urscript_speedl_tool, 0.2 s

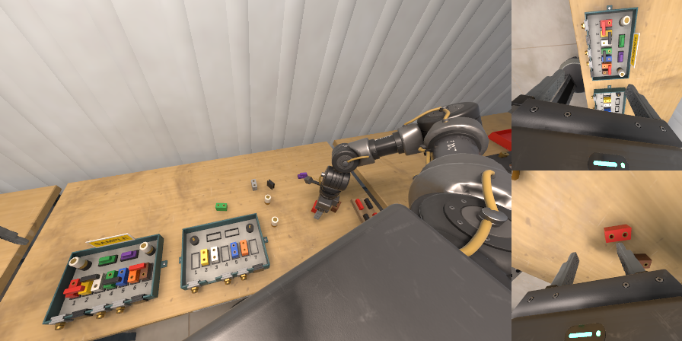R 269 681 380, 0 100 0, 44 0 90, 68. L -507 384 79, 0 100 0, 7 0 100, 110. Base. Head -28 49. Camera 757, 0 75 66, 100 0 0

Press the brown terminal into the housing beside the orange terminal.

speedl(in_tool([-0.154, 0.190, 0.003, 0.02, 0.02, 0.41]), a=5) # right
rq_move(97) # right
speedl(in_tool([0.000, 0.000, 0.000, 0.00, 0.00, 0.00]), a=5) # left
rq_move(0) # left
set_base([0.000, 0.000, 0.00])
set_head([0.00, 0.00])
